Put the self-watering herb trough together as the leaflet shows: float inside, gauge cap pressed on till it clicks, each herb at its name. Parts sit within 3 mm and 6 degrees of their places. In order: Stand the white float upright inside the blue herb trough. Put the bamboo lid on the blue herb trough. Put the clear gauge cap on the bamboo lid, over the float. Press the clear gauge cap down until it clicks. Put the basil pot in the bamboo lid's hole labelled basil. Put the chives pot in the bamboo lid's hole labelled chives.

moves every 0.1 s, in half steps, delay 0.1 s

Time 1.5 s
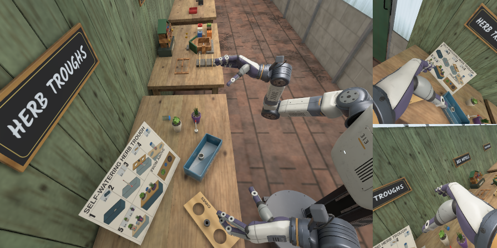C549 R531608408406524478470462587096t515488623i521606624m504606625r487607622l472604602e605683423 L526637288455539580584489553096t515512623i521394624m504394625r487393622l472396602e593686224

hold
B500500504
B500500516
B500500531
B500500546
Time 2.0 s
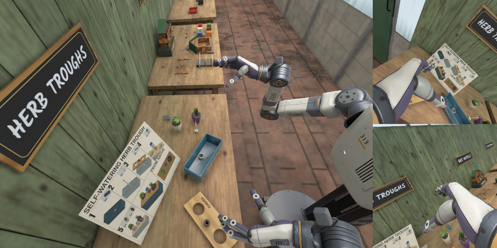C549 R528608405406524475467462586096t515488623i521606624m504606625r487607622l472604602e603683422 L527637285452539579583489555096t515512623i521394624m504394625r487393622l472396602e594686223

B500500559
B500500568
B500500573
B500500573
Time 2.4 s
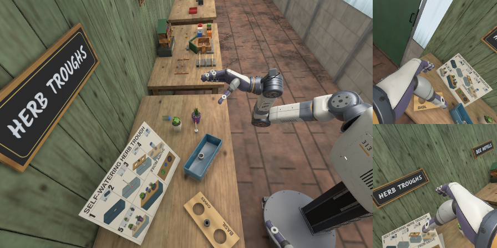C549 R515608378412524459453462579096t515488623i521606624m504606625r487607622l472604602e587683410 L535637260439539569572489569096t515512623i521394624m504394625r487393622l472396602e611686212

B500500571
B500500565
B500500556
B500500543
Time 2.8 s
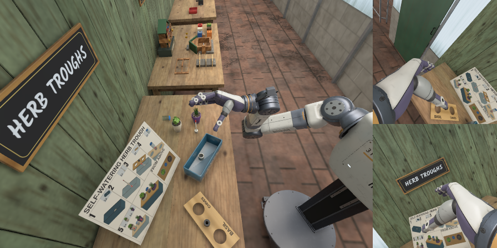C549 R506608346422524442438462568096t515488623i521606624m504606625r487607622l472604602e570683391 L549637234426539556556489582096t515512623i521394624m504394625r487393622l472396602e634686203

B500500529
B500500513
hold
hold
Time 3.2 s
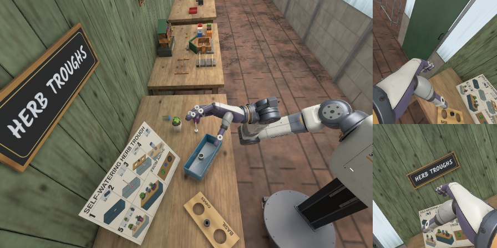C549 R505608335426524437433462563096t515488623i521606624m504606625r487607622l472604602e563683382 L556637226423539550550489586096t515512623i521394624m504394625r487393622l472396602e645686200

hold
hold
hold
Rm500499500
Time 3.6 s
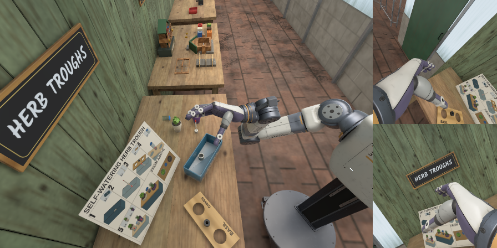C549 R505608335426524437433462564096t515488623i521606624m504606625r487607622l472604602e564683382 L555637226423539550550489586096t515512623i521394624m504394625r487393622l472396602e644686200

Ri498500500m500488501r500494501l500499500
Ri496500500m500457488r500467498l502482507
Ri495500500m502442464r502438474l505451500
Rm502456455r502445453l507438474
Ri498500500m502480465r503469452l505456455
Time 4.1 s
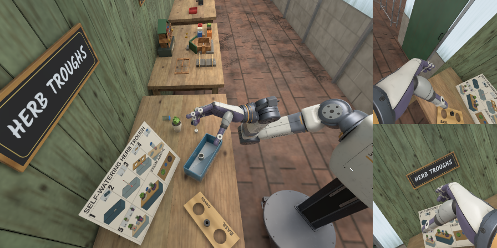C549 R505608335426524437433462564081t515488623i517606624m504563613r487570618l474583609e564683382 L555637226423539550550489586096t515512623i521394624m504394625r487393622l472396602e644686200

Rl503484459
Rm500498493r500499491l500499480
Rm500500496r500500497
R499504508501498498500t500510501i500490501r500501496l500501497
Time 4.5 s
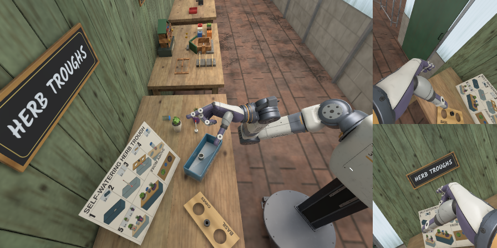C549 R505608335426524437433462564072t515488623i516605624m506543577r490539570l478538562e564683382 L555637226423539550550489586096t515512623i521394624m504394625r487393622l472396602e644686200

R496514524504492493500t500512501i500489501
R493528546513484487500t500514501i500486501
R492542571519474481500t500512500i500487500l501500500
R492550584524466476500t500513500i500487500
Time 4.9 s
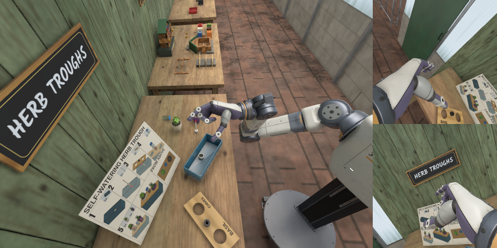C549 R504611339431530434428463558054t515500624i516594625m506544575r490540567l478539559e566684387 L555637226423539550550489586096t515512623i521394624m504394625r487393622l472396602e644686200

R490550583531462474500t500513500i500488500
R489548579535458476500t500512500i500488500
R491546573536456478500t500510500i500488500
R492544569537458483500t500509500i500489500
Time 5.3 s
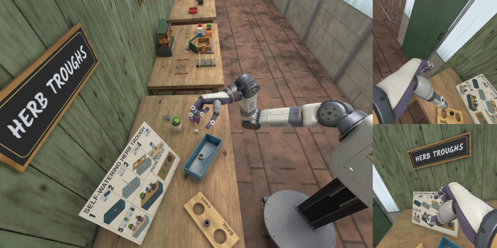C549 R503622356457555428410467529031t515515624i516577625m506544575r490540567l479539559e574680406 L555637226423539550550489586096t515512623i521394624m504394625r487393622l472396602e644686200

R491542566540458486500t500509500i500495500
R492542565544456489500t500503500i499496500
R492542563544456493500t500504500
R492544563545458498500t500502499i500496499m500500499r500500499
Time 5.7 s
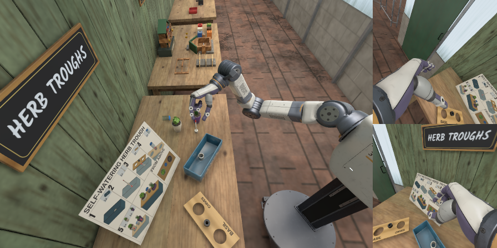C549 R502632371485577438404475492016t515525625i516568625m506544575r490540567l479539559e576671417 L555637226423539550550489586096t515512623i521394624m504394625r487393622l472396602e644686200

R493544561546458502500t501511497i502488497m500500497r500500497l500500498
R495544559544458506500t500503499i500496499m500500499r500500499l500499500
R495544561542456512500t500508498i500493498m500500498r500500498l500500499
R497546562541456515500t499496502i498507502m500500502r500500501l500500501
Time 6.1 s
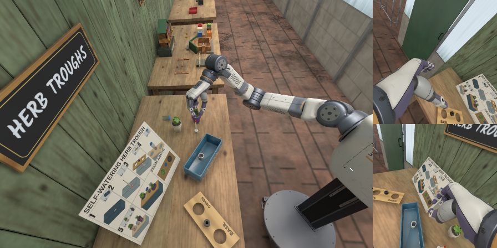C549 R502642384500593463412483457005t516532623i516559624m506544573r490540565l479539558e577661424 L555637226423539550550489586096t515512623i521394624m504394625r487393622l472396602e644686200

R498548565541458517500i499506502
R499552563539458521500
R500554565536458524500
R500562565533460528500t500499500i500501500
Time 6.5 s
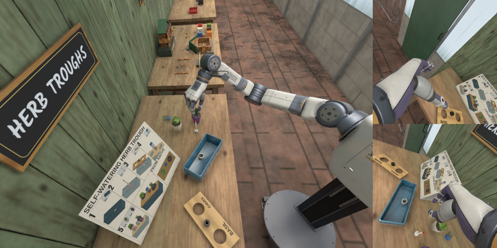C549 R501652399495599490431490428011t515528624i515565626m506544574r490540566l478539559e580658427 L555637226423539550550489586096t515512623i521394624m504394625r487393622l472396602e644686200

R501568561529462528500
R500572551524466524500
R501566536519472521500
R502558520513480517500
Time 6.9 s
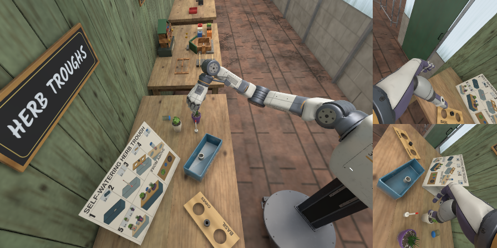C549 R500666412477597507455495411012t515528624i515566626m506544575r490540566l478539559e586665428 L555637226423539550550489586096t515512623i521394624m504394625r487393622l472396602e644686200

R502544507
R499526502503496503500
R500512500
R500504500
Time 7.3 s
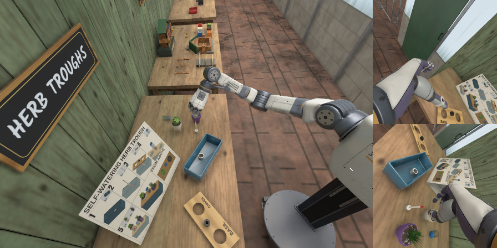C549 R500675414468594510463497407012t515528624i515566626m506544575r490540566l478539559e589671427 L555637226423539550550489586096t515512623i521394624m504394625r487393622l472396602e644686200

hold
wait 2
R497512497
R495524496
R494540498
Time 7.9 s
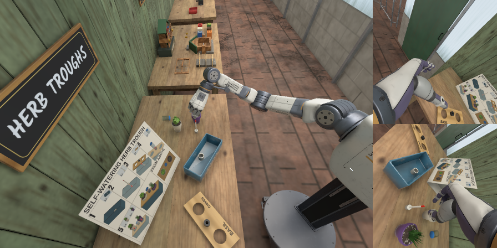C549 R500676414468594510464498407012t515528624i515566626m506544575r490540566l478539559e589672427 L555637226423539550550489586096t515512623i521394624m504394625r487393622l472396602e644686200

R494546498
R496544499
R498536499t500506500i500494500
R500524500
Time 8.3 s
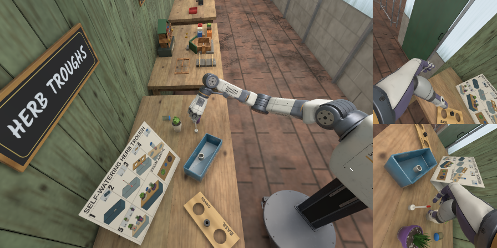C549 R499685414469594510464498407012t515528624i515566626m506544575r490540566l478539559e591676425 L555637226423539550550489586096t515512623i521394624m504394625r487393622l472396602e644686200

R500518500i500494500
Rt500505500i501494500
Rt500505500i501494500
Rt500505500i501494500
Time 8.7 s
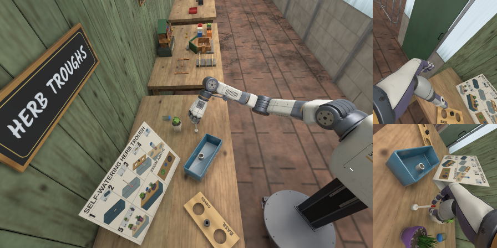C549 R499689414468594510464498407003t515534625i516559626m506544574r490540566l478539559e592678425 L555637226423539550550489586096t515512623i521394624m504394625r487393622l472396602e644686200

Rt500505500i501494500
Rt500501499i500497499
R500502500t501506498i501493497m500500498r500500499l501500499
R500502500m500500497r500500497l501500497
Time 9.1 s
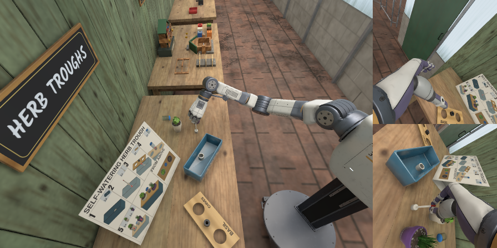C549 R499689414468594510464498407000t515537625i516554626m506544574r490540566l478539559e592678425 L555637226423539550550489586096t515512623i521394624m504394625r487393622l472396602e644686200

Ri500497498m500500497
R501490498i500498499m500500497r500500497
R501470498500498500500m500500497r500500497l500501498
R502444486499494502500
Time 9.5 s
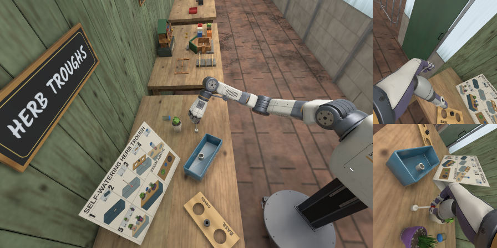C549 R499688414469594510464498407000t515535625i517551625m506544571r490540563l479539556e592677425 L555637226423539550550489586096t515512623i521394624m504394625r487393622l472396602e644686200

R505426459499490502500m500500497r500501498l500501498
R508422431500484500500
R509432408500482500500
R510446396500480500500i500499499m500500499r500501499e463484484
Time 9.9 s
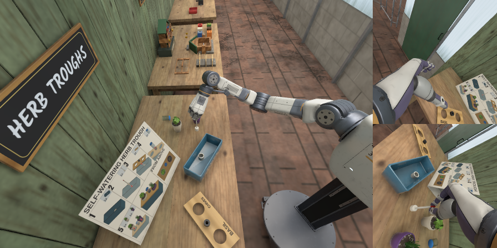C549 R500675406467594508470498405000t515535625i517551625m506544568r490541560l478540554e587672426 L555637226423539550550489586096t515512623i521394624m504394625r487393622l472396602e644686200

R510456392498478499500
R510462392498478499500
R509472396498482499500
R509494408498484499500
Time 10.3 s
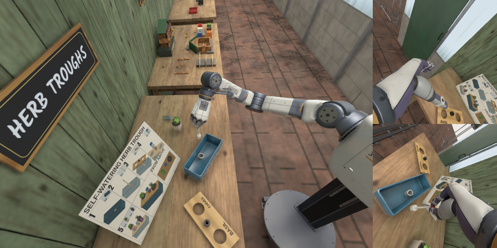C549 R502665384467594503485498401000t515535625i517551625m506544567r490541560l478540554e580669422 L555637226423539550550489586096t515512623i521394624m504394625r487393622l472396602e644686200

R508520431500488500500
R503544459500492500500
R502556482498494499500
R501556496
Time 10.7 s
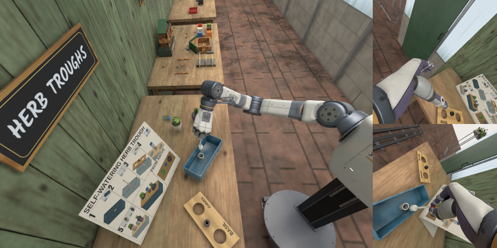C549 R503667369467594500493498400000t515535625i517551625m506544567r490541560l478540554e576671418 L555637226423539550550489586096t515512623i521394624m504394625r487393622l472396602e644686200

R499542502
R499526502
hold
hold
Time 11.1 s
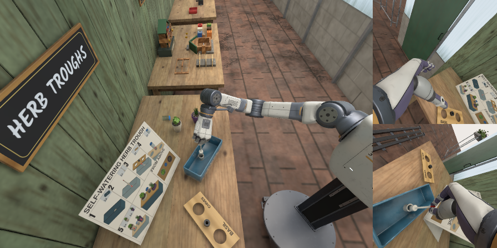C549 R503677368467594499495497400000t515535625i517551625m506544567r490541560l478540554e580675417 L555637226423539550550489586096t515512623i521394624m504394625r487393622l472396602e644686200

hold
hold
hold
R500502500t502509497i500499499
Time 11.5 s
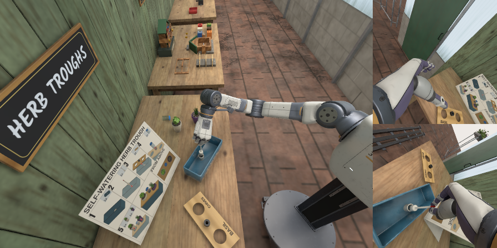C549 R503677368467594499495497400000t515535625i517551625m506544567r490541560l478540554e580675417 L555637226423539550550489586096t515512623i521394624m504394625r487393622l472396602e644686200

R501506498
R499510497497500501500
R499510497t501507498i500500499
R498510499498500499500t500507499i501495499
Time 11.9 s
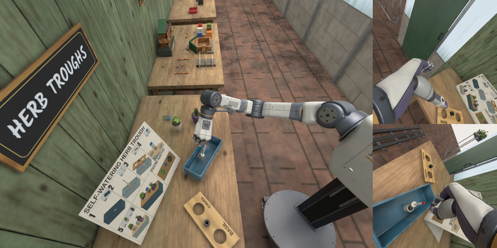C549 R503678368467594498495496400000t516539624i517550625m506544567r490541560l478540554e580676417 L555637226423539550550489586096t515512623i521394624m504394625r487393622l472396602e644686200

R500510500498500499500t500508499i501495498
R500512500
R500512500t500507498i501494498
R500512500
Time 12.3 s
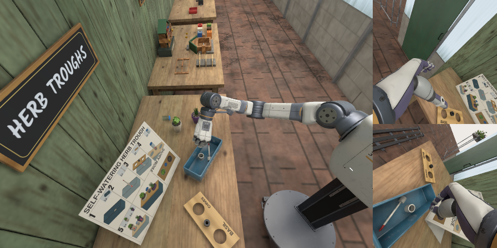C549 R503680368467594497495495400000t516541624i517551625m506544567r490541560l478540554e581677417 L555637226423539550550489586096t515512623i521394624m504394625r487393622l472396602e644686200

R500512500
R500512500t500504499i501494498
R500512500
R500512500i501495498m500500501
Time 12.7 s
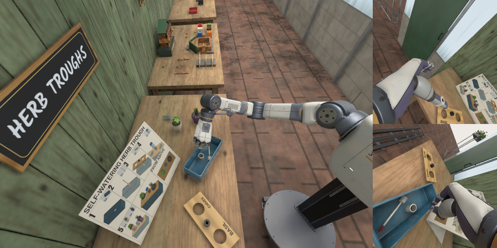C549 R503683368467594497495495400000t515540624i517551626m506544567r490541560l478540554e582678417 L555637226423539550550489586096t515512623i521394624m504394625r487393622l472396602e644686200

R500510500t500504498r500500501
R500510500l501500501
R500512500
R500512500
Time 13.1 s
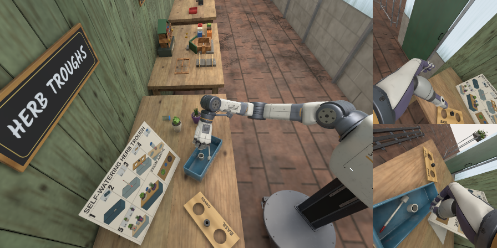C549 R503685368467594497495495400000t515540624i517552625m506544567r490541560l479540554e583679417 L555637226423539550550489586096t515512623i521394624m504394625r487393622l472396602e644686200

R500512500i500496499
R500510500
Rt500503499
hold
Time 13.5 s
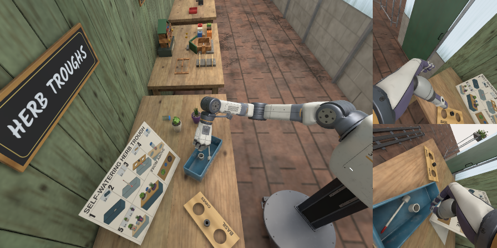C549 R503687368467594497495495400000t515540624i517552626m506544568r490541561l479540555e584680417 L555637226423539550550489586096t515512623i521394624m504394625r487393622l472396602e644686200

hold
R504500506502492501500t500502499i501498499m500500501
R511502512503480499500t500496500i500505501m500500503r500500502l500500502
R517504518505466497500t500489500i499513501m500500506r500498503l500499504
R520504523505454497500t500488500i498515500m500500506r500498504
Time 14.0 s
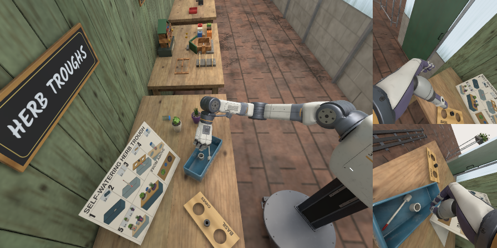C549 R504688369467594496501496400000t515539624i517553626m506544569r490541561l479540555e584680417 L555637226423539550550489586096t515512623i521394624m504394625r487393622l472396602e644686200

R519506525507448498500i499510499r500499503l500499503
R520506523507444498500i499505499e480468508
R520504521508442501500r500501501e482454517
R520504523508442501500e484442524
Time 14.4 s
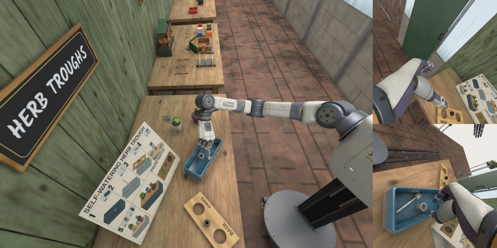C549 R508689373471595489536501407012t515528624i516566625m506544575r490540565l479539559e581675419 L555637226423539550550489586096t515512623i521394624m504394625r487393622l472396602e644686200

R520504523508448501500e486444523
R519504521506452500500t500501500e490452518
R517504518504460501500e491460514
R513504517504468501500e496468511
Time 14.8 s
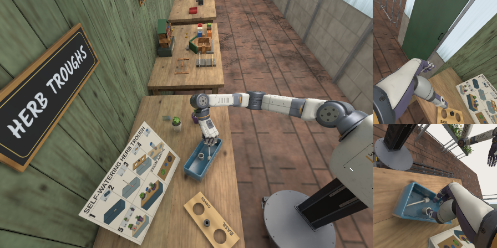C549 R513690378475596484568506427013t515527624i515566625m506544575r490540566l479539560e578664423 L555637226423539550550489586096t515512623i521394624m504394625r487393622l472396602e644686200

R511504512504476501500e499474510
R508502509502486501500e499480508
R505500504500494500500e501492504
R501500503500498500500
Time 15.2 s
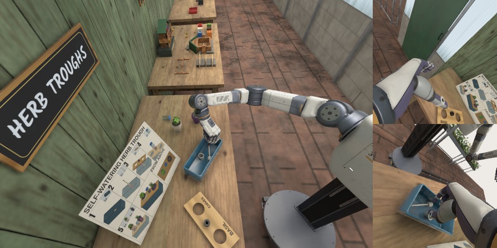C549 R515690381478596482580508441012t515528624i515566625m506544575r490540566l479539560e578658426 L555637226423539550550489586096t515512623i521394624m504394625r487393622l472396602e644686200

hold
hold
hold
R498512493494500498500i500499500m500500499e500498500
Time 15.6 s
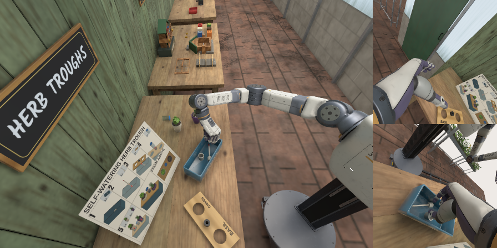C549 R515690381478596482581508442012t515528624i515566625m506544575r490540566l479539560e578658426 L555637226423539550550489586096t515512623i521394624m504394625r487393622l472396602e644686200

R498528487491500495500t500504499i500496499m500500497r500500498l500500498e498498499
R498540487491502495500t500500501i500499500m500500499r499500500l501500500
R499544491t500504499i500497499m500500498r500500499l500500499
R499540496496500499500t500500501i500501501m500500502r500500501l500500501
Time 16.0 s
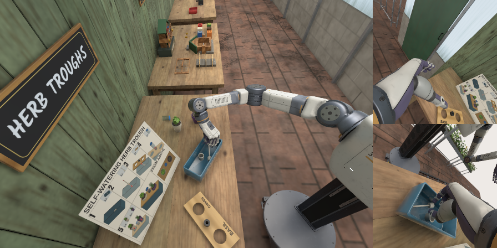C549 R515696378480595477581503441009t515530624i515564625m506544573r490540565l479539559e578658426 L555637226423539550550489586096t515512623i521394624m504394625r487393622l472396602e644686200

R500532500t500502500i500499500m500500501
R500518500t500497501i500503501r500500501
Rt500499500i500501500
hold
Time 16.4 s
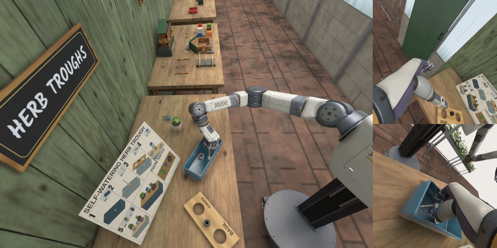C549 R515702378480595476581502441009t515530624i516565625m506544574r490540566l478539560e578661425 L555637226423539550550489586096t515512623i521394624m504394625r487393622l472396602e644686200

hold
R500502500i499500500
R500508500
R500512500
R500512500
R500514500
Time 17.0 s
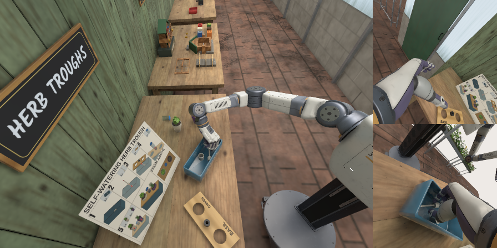C549 R515703378480595476581502441009t515530624i515565625m506544574r490540566l478539560e578661425 L555637226423539550550489586096t515512623i521394624m504394625r487393622l472396602e644686200

R501514498
R501512498
R501512498
R502512501
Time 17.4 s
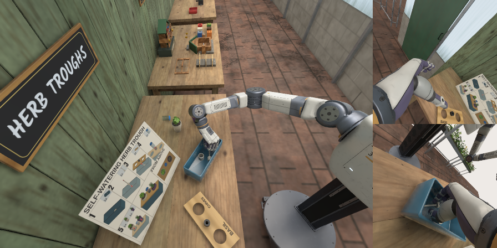C549 R515706378481595476581501441009t515530624i515564625m506544574r490540566l478539560e578662424 L555637226423539550550489586096t515512623i521394624m504394625r487393622l472396602e644686200

R502512501
R500512500
R501512498
R501512498
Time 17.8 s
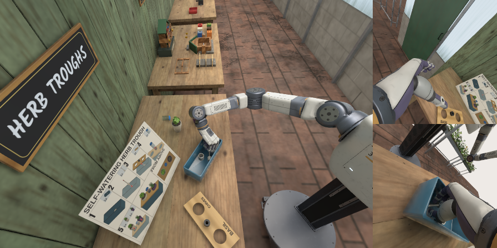C549 R515708378481595476581501441009t515530624i515564625m506544574r490540566l478539560e578663424 L555637226423539550550489586096t515512623i521394624m504394625r487393622l472396602e644686200

R501512498
R500510500
hold
R500500500
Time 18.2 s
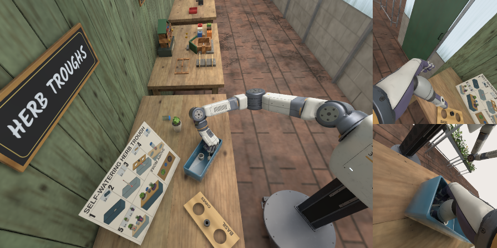C549 R515710378481595476581501441009t515530624i515564625m506544574r490540566l478539560e578664424 L555637226423539550550489586096t515512623i521394624m504394625r487393622l472396602e644686200

hold
hold
hold
hold
